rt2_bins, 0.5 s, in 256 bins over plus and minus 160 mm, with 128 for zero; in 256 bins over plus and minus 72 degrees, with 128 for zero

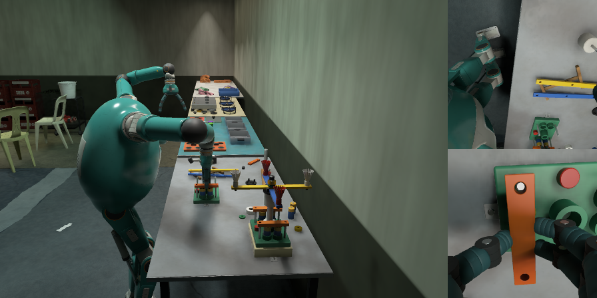R 307 -273 890, 1 4 -100, 33 94 4, 15, tips 0 -16 144, 12 16 146, -12 16 146. L 316 347 1133, 1 -20 -98, 97 -25 6, 126, tips 0 75 145, 12 -74 147, -12 -74 147. Base. Camera -191 -1666 1506, 37 88 -29, 92 -38 1

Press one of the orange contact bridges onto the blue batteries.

0 128 128 117 128 127 128 255 128 128 128 128 128 128 128 128 128 128 128 128 128 128 128 0 128 128 128 128 128 128 128 128 128 128 128 128
